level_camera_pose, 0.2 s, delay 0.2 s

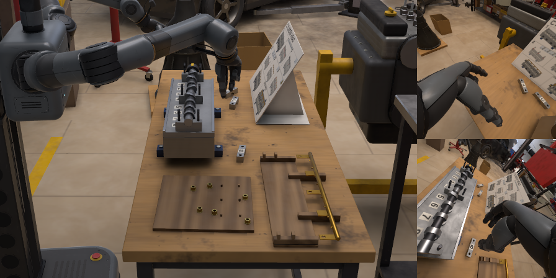R 51 634 1598, -1 100 0, 29 0 96, 41, tips 14 19 124, 26 76 125, 6 76 125, -14 43 56. L -150 690 2190, 50 74 -46, -41 -27 -87, 71, tips 17 13 122, 29 -105 124, 6 -44 75, -13 -40 67. Base. Camera 865, 0 45 89, 100 0 0
R513659649499600500529500596041t500500500i500500500m500500500r500500500 L463672798550574454459473413071t500500500i500500500m500500500r500500500 B500500500

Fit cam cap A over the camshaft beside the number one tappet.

L478664793581532451482434427071
